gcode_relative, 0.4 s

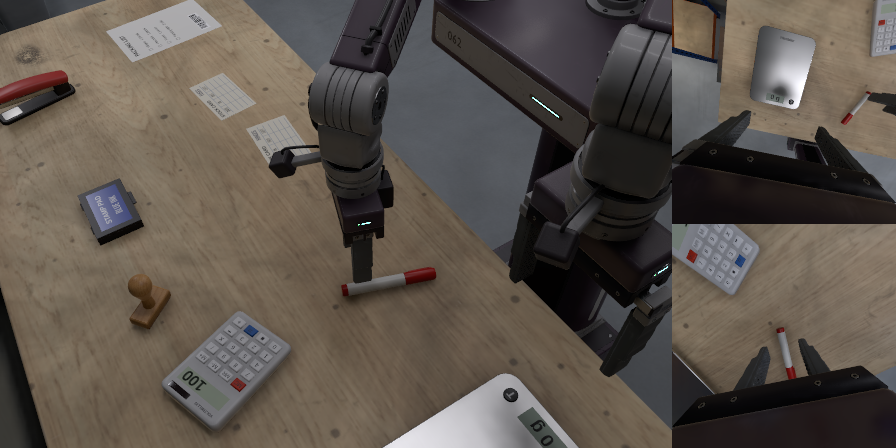R 484 113 78, 0 0 -100, -33 -94 0, 50. L 413 379 228, 0 0 -100, 0 -100 0, 110. Camera 741 563 745, -30 -58 -76, -86 51 -6

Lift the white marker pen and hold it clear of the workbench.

T1 G91 G1 X0.5 Y2.1 Z-40.0 A0.0 B0.1 C-0.5 S50.0
